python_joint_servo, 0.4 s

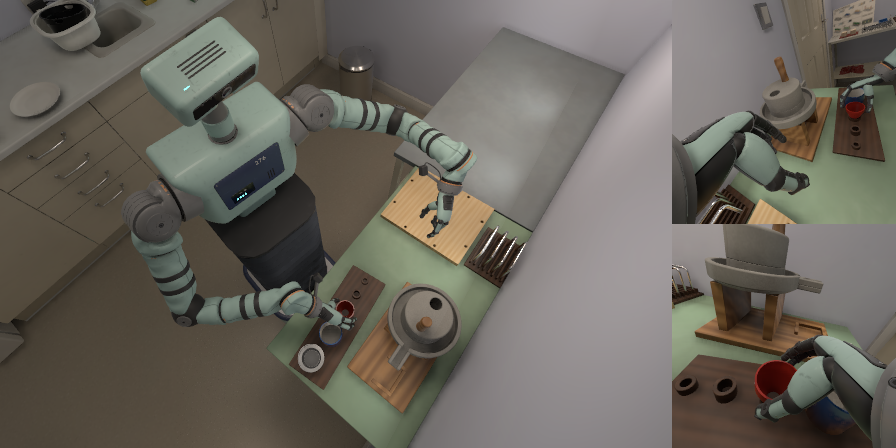R joints 24 26 -47 105 28 -62 93, 438 -8 843, 3 56 -83, 100 -5 1, 66, tips 13 0 105, 18 79 106, 3 79 105. L joints 22 57 0 103 117 -95 27, 445 305 1022, -21 -35 -91, -86 51 0, 34, tips 13 -7 104, 13 -71 105, 6 -36 62. Torso joints 305. Base. Camera 596 -139 1876, -35 27 -90, 67 74 -4
right.servo_j([0.420, 0.454, -0.821, 1.837, 0.490, -1.086, 1.628])
right.gripper.move(0.066)
right.move_thumb(0.013, 0.000, 0.105)
right.move_index(0.018, 0.079, 0.106)
right.move_middle(0.003, 0.079, 0.105)
left.servo_j([0.376, 0.992, 0.002, 1.796, 2.045, -1.655, 0.479])
left.gripper.move(0.034)
left.move_thumb(0.013, -0.007, 0.104)
left.move_index(0.013, -0.071, 0.105)
left.move_middle(0.006, -0.036, 0.062)
torso.move(0.305)
base.move(0.000, 0.000, 0.000)

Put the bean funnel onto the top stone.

right.gripper.move(0.065)
right.move_thumb(0.013, -0.001, 0.105)
right.move_index(0.018, 0.082, 0.105)
right.move_middle(0.003, 0.070, 0.105)
